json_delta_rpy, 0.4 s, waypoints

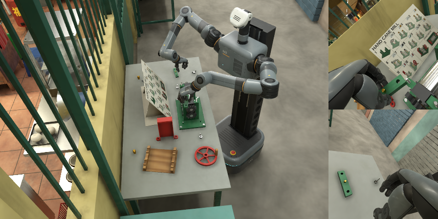R 256 -377 144, 0 -1 -100, -100 -6 0, 38, tips 17 20 123, 26 75 124, 6 74 124, -13 40 67. L 528 -6 264, 0 0 -100, -67 74 0, 18, tips 17 -28 123, 25 -63 125, 6 -62 124, -13 -42 57. Base. Camera 1338 971 1547, -37 -57 -73, -78 62 -9

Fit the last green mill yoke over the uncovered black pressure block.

{"right": {"position": {"x": -33.9, "y": -103.2, "z": -60.6}, "rotation": {"roll": 0.0, "pitch": -0.2, "yaw": -23.0}, "grip": 0.41, "thumb": {"thumb_x": 0.1, "thumb_y": -1.4, "thumb_z": 0.0}, "index": {"index_x": -0.2, "index_y": -0.1, "index_z": -0.2}, "middle": {"middle_x": 0.0, "middle_y": 0.6, "middle_z": -0.1}, "ring": {"ring_x": 0.0, "ring_y": 0.0, "ring_z": 0.6}}, "left": {"position": {"x": -22.1, "y": -11.7, "z": -0.1}, "rotation": {"roll": -0.1, "pitch": -0.3, "yaw": -24.7}, "grip": 0.03, "thumb": {"thumb_x": 4.0, "thumb_y": -30.7, "thumb_z": -12.7}, "index": {"index_x": -1.0, "index_y": 16.4, "index_z": -6.1}, "middle": {"middle_x": 0.0, "middle_y": 14.4, "middle_z": -6.8}, "ring": {"ring_x": 0.2, "ring_y": 0.8, "ring_z": 0.4}}}
